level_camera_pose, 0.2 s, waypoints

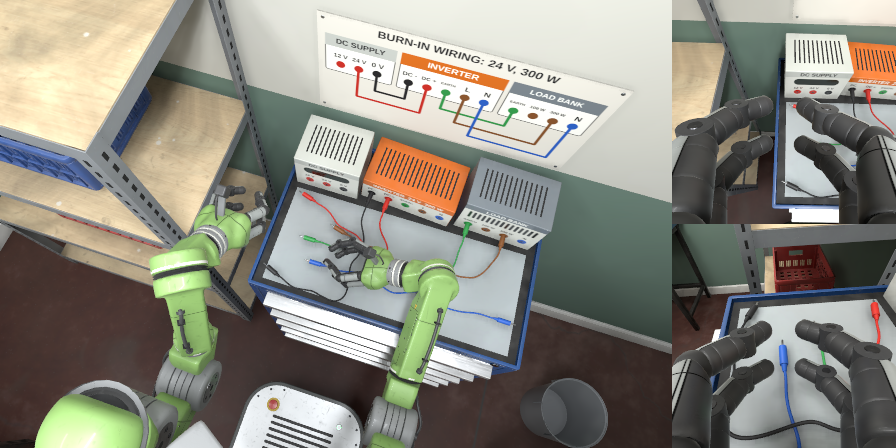R 6 1050 317, -84 44 32, 36 1 93, 18, tips 18 -17 146, 18 17 147, -18 17 146, -18 -17 147. L -162 826 363, 23 64 73, 95 0 -31, 18, tips 18 17 146, 18 -17 146, -18 -17 146, -18 17 146. Base. Camera 1141, 1 93 36, 100 -1 0
R502762329416544532536501593018t500500500i500500500m500500500r500500500 L459707341523564573595500469018t500500500i500500500m500500500r500500500 B500500500

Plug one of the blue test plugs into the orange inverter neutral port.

R498768330414543528531500595018m500500501r500500501 L459707341524564573595500469018i500499500
